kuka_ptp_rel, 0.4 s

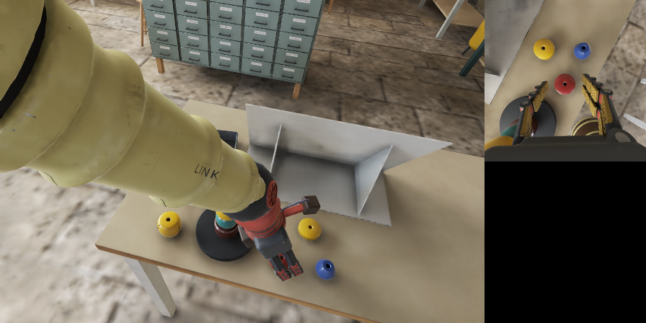R joints 48 42 17 85 -32 18 -126, 489 -581 61, 10 -36 -93, -96 -29 0, 76. Torso joints 257. Camera 255 -461 604, 67 -4 -74, 1 -100 6

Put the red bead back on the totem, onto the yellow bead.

PTP_REL {A1 -0.10, A2 1.21, A3 0.96, A4 -1.16, A5 -1.88, A6 -0.56, A7 2.48}
GRIP(69.3)
